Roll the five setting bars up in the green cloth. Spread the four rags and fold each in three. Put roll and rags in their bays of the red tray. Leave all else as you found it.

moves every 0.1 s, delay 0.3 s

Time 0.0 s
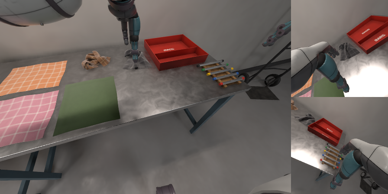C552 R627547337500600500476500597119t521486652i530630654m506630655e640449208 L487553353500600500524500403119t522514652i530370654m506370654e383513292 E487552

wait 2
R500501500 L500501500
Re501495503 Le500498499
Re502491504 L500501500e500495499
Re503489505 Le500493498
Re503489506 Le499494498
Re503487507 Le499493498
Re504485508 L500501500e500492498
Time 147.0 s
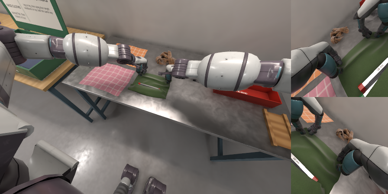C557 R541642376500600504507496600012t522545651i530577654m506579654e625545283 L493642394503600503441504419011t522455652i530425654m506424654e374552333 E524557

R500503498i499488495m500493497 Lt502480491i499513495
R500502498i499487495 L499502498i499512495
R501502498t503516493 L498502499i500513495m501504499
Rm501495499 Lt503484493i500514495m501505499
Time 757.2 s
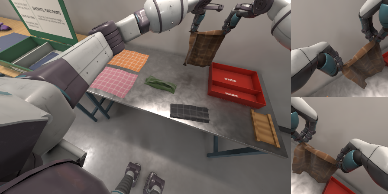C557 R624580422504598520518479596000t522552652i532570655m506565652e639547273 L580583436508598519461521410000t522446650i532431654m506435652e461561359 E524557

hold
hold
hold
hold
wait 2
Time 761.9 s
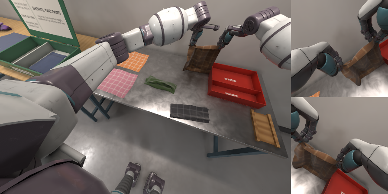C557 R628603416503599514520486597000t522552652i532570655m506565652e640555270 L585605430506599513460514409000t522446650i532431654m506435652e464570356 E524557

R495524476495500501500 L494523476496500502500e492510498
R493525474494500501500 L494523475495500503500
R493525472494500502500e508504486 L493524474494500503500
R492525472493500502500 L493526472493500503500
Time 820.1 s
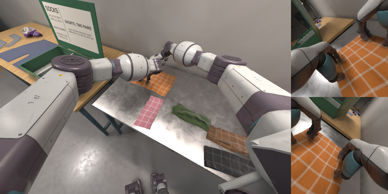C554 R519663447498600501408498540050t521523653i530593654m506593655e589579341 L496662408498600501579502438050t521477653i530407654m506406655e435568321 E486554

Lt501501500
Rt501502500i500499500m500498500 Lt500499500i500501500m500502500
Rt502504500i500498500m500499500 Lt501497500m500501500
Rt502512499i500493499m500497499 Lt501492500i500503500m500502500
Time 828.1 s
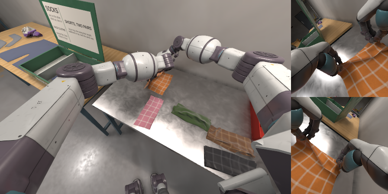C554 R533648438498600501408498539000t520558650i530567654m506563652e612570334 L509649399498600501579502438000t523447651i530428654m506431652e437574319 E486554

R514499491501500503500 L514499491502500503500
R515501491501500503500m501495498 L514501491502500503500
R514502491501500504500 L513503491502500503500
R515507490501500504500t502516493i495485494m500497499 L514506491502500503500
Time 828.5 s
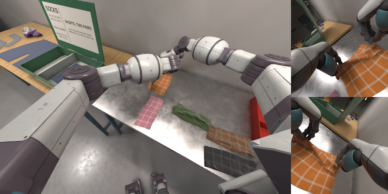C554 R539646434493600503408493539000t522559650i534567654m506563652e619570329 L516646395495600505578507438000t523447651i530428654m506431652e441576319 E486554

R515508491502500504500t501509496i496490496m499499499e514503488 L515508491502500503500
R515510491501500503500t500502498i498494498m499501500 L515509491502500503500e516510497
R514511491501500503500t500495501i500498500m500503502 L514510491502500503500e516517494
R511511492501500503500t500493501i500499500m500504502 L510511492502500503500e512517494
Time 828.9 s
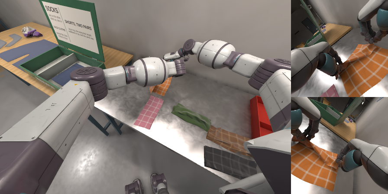C554 R545647430488599505409487539000t521558650i531568654m506564653e626571324 L521648391490599508578512439000t523447651i530428654m506431652e446578319 E486554

R506505497 L505505497
L502501499
Rt501506498i500495498m500498499
Rt503519493i499488495m500493497 L499500500
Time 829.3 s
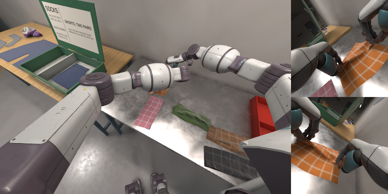C554 R550651427484598507409483539000t520552651i531567655m506567654e631573319 L526651388486598510577517439000t523447651i530428654m506431652e452583317 E486554

R500500500t500493502i500502501m500500501
Rt500493502i500500501m500499501
Rt500495502i500500501
Rt500499501
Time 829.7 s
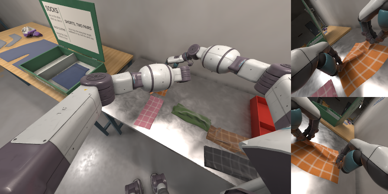C554 R550651427484598507409483539000t520555650i531566654m505565653e631573319 L526651388486598511577517439000t523447651i530428654m506431652e453584317 E486554

Ri500499500
Rt501496501i499505500m500506500
R498500501t501493501i499508500m500509500
R495501502500500499500t501490500i499511500m500512500
R492501503499499498500t500490500i500511500m500512500
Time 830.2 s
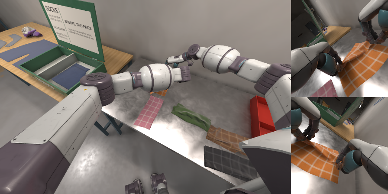C554 R550651427484598507409483539000t520548653i531566655m505565654e631573319 L526651388486598511577517439000t523447651i530428654m506431652e453583317 E486554

R490502503499499497500t500489500i500511500m500512500
R489502504499499497500t500490500i500510499m500510500
R488502504499499497500i500507500
R488501504499499498500
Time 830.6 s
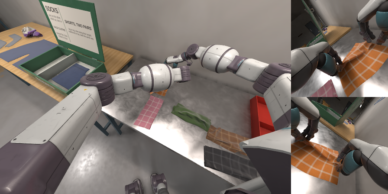C554 R548651428485599506409484538017t521539653i530576655m505577654e629573321 L526651388486598511577517439000t523447651i530428654m506431652e453584317 E486554

R488502504499499498500
R489502504499499497500
R489502504499499497500
R490502504
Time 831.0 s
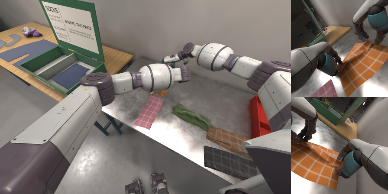C554 R543652429489599505408488537036t521530653i530586655m505586654e625573324 L526651388486598511577517439000t523447651i530428654m506431652e453583317 E486554

R493503503499500498500
R495503502
R496504501
R499506500
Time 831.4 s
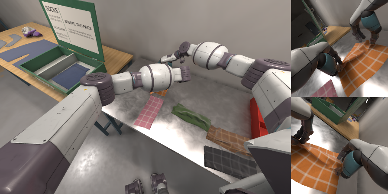C554 R539653431492600503407491536037t521530653i530587655m505586654e620573327 L526651388486598511577517439000t523447651i530428654m506431652e453583317 E486554

R500508500
R500510500
R500512500e497502502
R500512500
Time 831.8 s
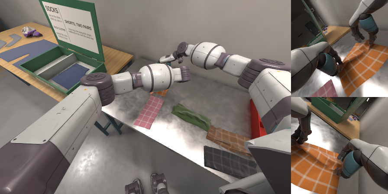C554 R538655432493600502407493536037t521530653i530587655m505586654e618574328 L526651388486598511577517439000t523447651i530428654m506431652e453583317 E486554

R499510500
R499509499
R500506500
hold
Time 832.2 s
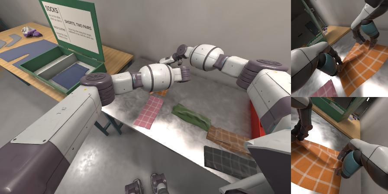C554 R538659432493600502407493536037t521530653i530587655m505586654e617575329 L526651388486598510577517439000t523447651i530428654m506431652e453583317 E486554

R500501500
R500501500
hold
hold
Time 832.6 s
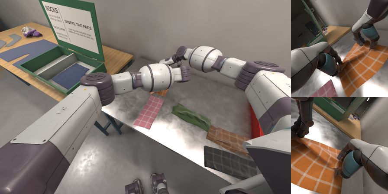C554 R538662432493600502407493536037t521530653i530587655m505586654e616577329 L526651388486598511577517439000t523447651i530428654m506431652e453583317 E486554

hold
Rt500501500i500499500
R501500500500500499500t501506499i500495499m500498500
Rt500501500i500498500m500499500
Rt500504500i500496500m500496500
Rt500504499i500496499m500498499
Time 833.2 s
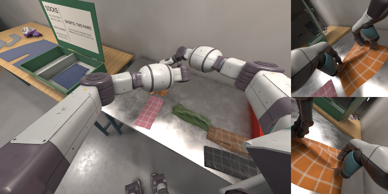C554 R538662432493600502407493536037t521530653i530587655m505586654e616577329 L526651388486598511577517439000t523447651i530428654m506431652e453583317 E486554

Rt501517496i500488497m501494498
R501501499500500499500t503528491i499482494m501491497
Rt503527491i499483494m501491497
Ri500488496m500492498
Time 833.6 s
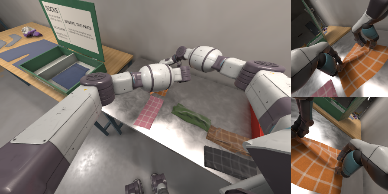C554 R538662432494600502407494536026t522535652i530581654m505583654e616577329 L526651388486598511577517439000t523447651i530428654m506431652e453583317 E486554

Rt501511496i500491497m500494499
R501500500499500500500i500490497
Rt502512496i500488497m500496500
R500500500500500499500t502513496i500487496m500496500
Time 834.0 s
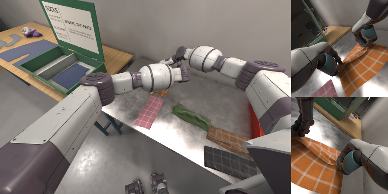C554 R538662431495600502407495536000t523556647i530569651m506573651e616576329 L526651388486598511577517439000t523447651i530428654m506431652e453583317 E486554

R500501500t502513495i499486495m500496499
Rt502514495i499485495m500496500
R501501500m500496499
R501501500499500499500t503515494i500484494m500496499
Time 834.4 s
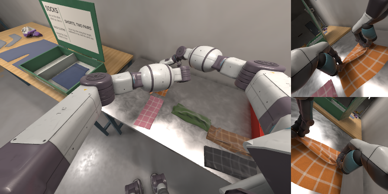C554 R538662431496600502407495536000t522557648i530568652m506569651e616576329 L526651388486598511577517439000t523447651i530428654m506431652e453583317 E486554

Rt503517493i499483493m500495498
Rt503518492
Ri498483493m500495498
Rt503518492i499482493
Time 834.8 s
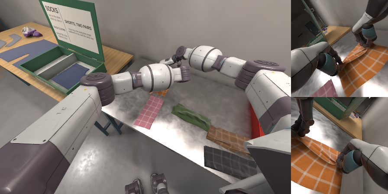C554 R539662431497600501407496536000t522557649i531568653m506567651e616576329 L526651388486598511577517439000t523447651i530428654m506431652e453584317 E486554

Rm501495498
Rm501494498
Rt503519491i498482492
Ri497482492
Rt503520491
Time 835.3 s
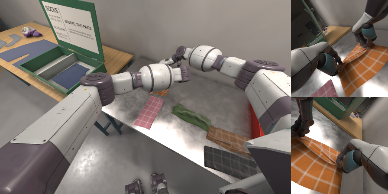C554 R539662431497600501407497536000t522557649i531567654m506567652e616576329 L526651388486598511577517439000t523447651i530428654m506431652e453583317 E486554

Ri499481492
hold
Rm500494498
R501501500
R502498499t503520491
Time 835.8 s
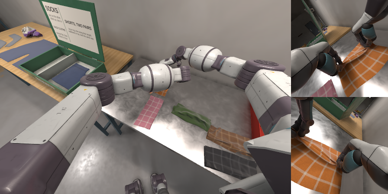C554 R539662431497600501407497536000t521557649i529568654m506566652e616576329 L526651388486598511577517439000t523447651i530428654m506431652e453583317 E486554

R503496499501500501500t503521491m500494497
R504493499501500502500i496482492
R504491498501500503500i496481491m501494497
R504489498501501503500t504521490i497480491
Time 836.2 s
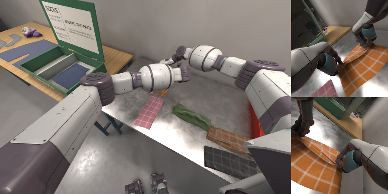C554 R539662431497600501407497536000t522557649i533566654m506565652e616576329 L526651388486598510577517439000t523447651i530428654m506431652e453583317 E486554

R505490498i500478491
R505491498500501502500t506521490m500495498
R503492498500500502500
R503494499501500502500t504522490
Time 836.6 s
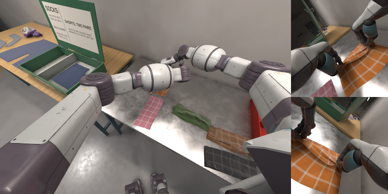C554 R540659430494600503407493536000t520557650i528568654m506564652e620575327 L526651388486598511577517439000t523447651i530428654m506431652e453583317 E486554

R502496500
Rm501494497
R500500500i497479490
Rt503517492i497482492m500496498
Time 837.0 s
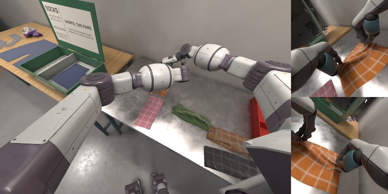C554 R542655430491600504408490537000t521558650i532566655m506563652e623574325 L526651388486598511577517439000t523447651i530428654m506431652e453583317 E486554

R500500500t502512494i499486494m499498499
R499500499t503502497i503493497m499505501 L500499500
R499500498t500481502i501515502m499519503 L500498500500501500500
R499500497500499500500t500468503i502525502m499524503 L499497500
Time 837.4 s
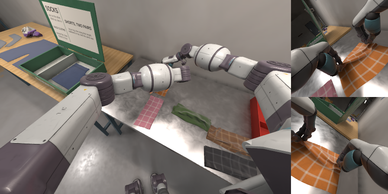C554 R542655430491599504408490537000t520558650i528567655m506563652e623574325 L526651388486598511577517439000t523447651i530428654m506431652e453583317 E486554

R499500497t500468504i501522502m500525502 L498497501500502499500
R498499496500498501500t500478501i499517499m501516500 L499497501499502499500
R498499495i498507499m501508500 L498496501499502499500
R498500495 L499496500499502499500
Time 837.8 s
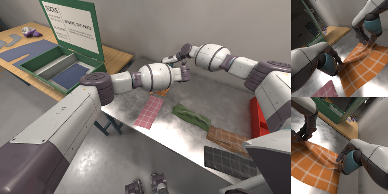C554 R542655429491599504408490537015t521543651i531578656m505579655e623574325 L526650388486598511577517438000t523447651i530428654m506431652e452583317 E486554

R498500495500499500500t500499500 L498496501500503499500
R497500495500498500500i500500499 L499496501500503499500
R497499495500498501500 L498495501499503500500
R498500495500498501500t501501500 L499495500499502500500
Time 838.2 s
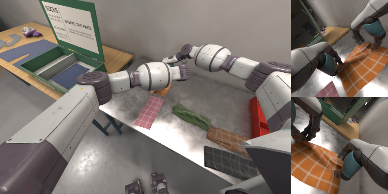C554 R541654427490599504407489535051t520522653i531594656m505594655e624574324 L525649389488599510575516436000t523447651i530428654m506431652e450582317 E486554

R499500495t501501501i500499500 L499496500500502499500
R499500496500499500500 L499497500500502499500
R498499497500499500500m500499499 L498497501
R498500498 L499498501499501500500
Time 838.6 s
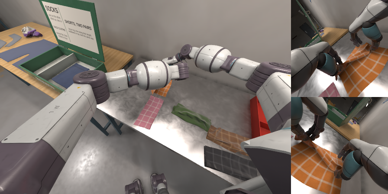C554 R540654425489599504406488533052t520521653i530594655m505594655e625575323 L525647389489599510573515433000t523447651i530428654m506431652e448581318 E486554

hold
R500502499
R500503499 L500499500
R500506499
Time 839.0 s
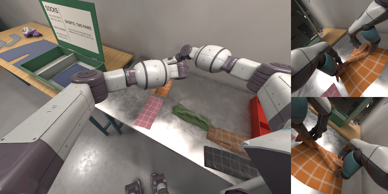C554 R539654424489599504406488531050t521522654i530593655m505593654e626575323 L525646389490599510571514431000t523447651i530428654m506431652e446580318 E486554

R500508500
R500510500
R500511500
R500511500
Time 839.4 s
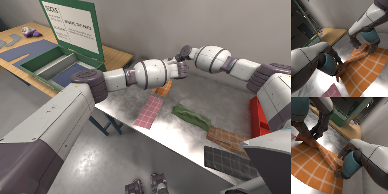C554 R539655424489599504406488531050t521522654i530593655m505593654e625575323 L524646389490599509571514431000t523447651i530428654m506431652e446580318 E486554

R500510501
R500508501
R500507500
hold
